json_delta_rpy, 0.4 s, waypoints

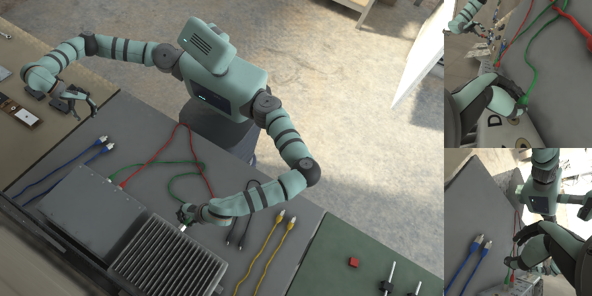R 496 -314 153, 28 44 -85, -84 54 0, 34, tips 13 16 104, 20 63 106, 5 63 105. L 584 199 55, 30 -2 -95, 9 100 0, 13, tips 11 -26 104, 20 -52 105, 5 -52 106. Base. Camera 888 424 1141, -49 -22 -85, -54 84 9

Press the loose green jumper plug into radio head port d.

{"right": {"position": {"x": -1.8, "y": -0.2, "z": 1.0}, "rotation": {"roll": 0.0, "pitch": -0.1, "yaw": 0.0}, "grip": 0.42, "thumb": {"thumb_x": -0.2, "thumb_y": 0.1, "thumb_z": 0.0}, "index": {"index_x": 0.0, "index_y": 0.7, "index_z": -0.1}}, "left": {"position": {"x": -5.4, "y": 0.1, "z": 1.0}, "rotation": {"roll": 0.0, "pitch": 0.0, "yaw": -0.1}, "grip": 0.00, "thumb": {"thumb_x": -0.4, "thumb_y": -17.2, "thumb_z": -6.0}, "index": {"index_x": -0.9, "index_y": 9.6, "index_z": -3.1}, "middle": {"middle_x": -0.1, "middle_y": 8.7, "middle_z": -4.7}}}
